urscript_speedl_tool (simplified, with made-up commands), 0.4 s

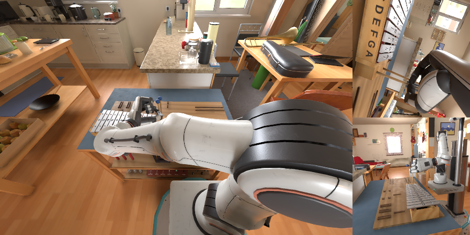R -84 437 440, 78 34 53, -55 -3 83, 0, tips 25 55 155, 27 76 157, 9 63 94, -14 59 84, -30 57 76. Base. Head 0 48. Camera 1349, 0 74 67, 100 0 0

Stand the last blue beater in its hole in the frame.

speedl(in_tool([0.023, -0.003, 0.006, -0.02, -0.02, 0.04]), a=5)
rq_move(255)
set_thumb([0.000, 0.000, 0.000])
set_index([0.000, 0.000, 0.000])
set_middle([0.000, 0.000, 0.000])
set_ring([0.000, 0.000, 0.000])
set_little([0.000, 0.000, 0.000])
set_base([0.000, 0.000, 0.000])
set_head([0.00, 0.00])
